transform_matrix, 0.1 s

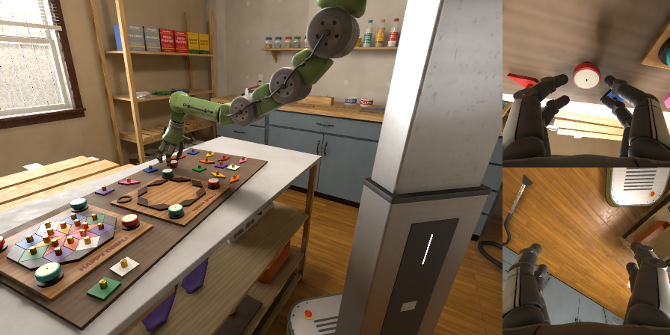R 315 -424 148, 0 0 -100, 0 100 0, 126, tips 18 -74 147, 18 74 147, -18 74 147, -18 -74 147. L 498 681 47, 14 28 -95, -89 45 0, 53, tips 18 34 147, 18 -35 147, -18 -35 146, -18 34 147. Base. Camera -613 558 442, 91 -19 -37, -20 -98 2
right matrix: -1.000 0.000 -0.002 0.315 0.000 1.000 0.000 -0.424 0.002 0.000 -1.000 0.148; gripper: 0.126; thumb: 0.018 -0.074 0.147; index: 0.018 0.074 0.147; middle: -0.018 0.074 0.147; ring: -0.018 -0.074 0.147
left matrix: -0.426 -0.893 0.141 0.498 -0.849 0.449 0.277 0.681 -0.311 -0.002 -0.950 0.047; gripper: 0.053; thumb: 0.018 0.034 0.147; index: 0.018 -0.035 0.147; middle: -0.018 -0.035 0.146; ring: -0.018 0.034 0.147
base: 0.000 0.000 0.000

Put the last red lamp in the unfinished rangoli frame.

right matrix: -1.000 0.000 -0.001 0.315 0.000 1.000 0.001 -0.425 0.001 0.001 -1.000 0.148
left matrix: -0.423 -0.895 0.144 0.498 -0.850 0.447 0.279 0.681 -0.314 -0.004 -0.949 0.039; index: 0.018 -0.035 0.146; ring: -0.018 0.035 0.147
